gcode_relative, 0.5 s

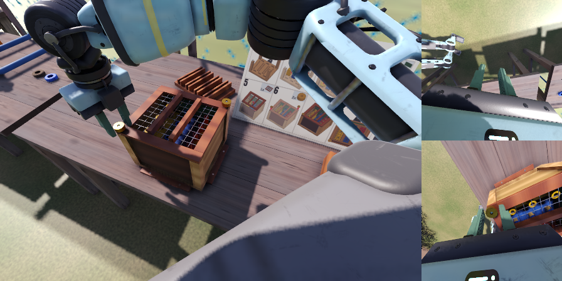R 550 9 163, 0 2 -100, 41 -91 -2, 33. L 469 384 315, 0 -1 -100, 97 22 0, 30. Base. Head -29 52. Camera 189 -36 478, 55 -30 -78, -48 -88 0

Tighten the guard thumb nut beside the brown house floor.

T1 G91 G1 X0.6 Y-0.3 Z0.7 A-0.3 B-1.5 C57.2 S32.6
